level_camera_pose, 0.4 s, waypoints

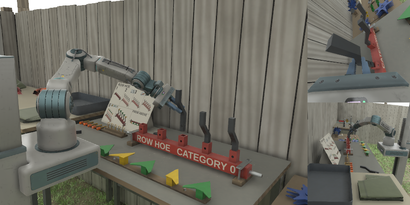R 129 299 1217, 82 56 -13, -52 62 -59, 15. Base. Camera 552, 0 22 98, 100 -2 0
R532575554582556487448562441015 B500500500

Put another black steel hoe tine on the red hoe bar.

R533577554582555487449563441000
